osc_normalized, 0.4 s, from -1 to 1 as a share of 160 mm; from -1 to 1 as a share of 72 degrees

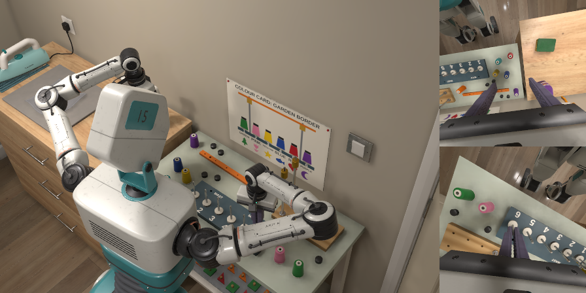R 367 -206 103, 0 0 -100, -21 98 0, 6. L 442 310 326, 9 -1 -100, 14 99 0, 90. Base. Camera -547 -761 1554, 57 43 -70, 56 -83 -6

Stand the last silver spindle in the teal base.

[0.001, 0.002, -0.046, 0.000, 0.000, 0.000, 1.00, 0.000, 0.000, 0.000, 0.000, 0.000, 0.000, -0.41, 0.000, 0.000, 0.000]
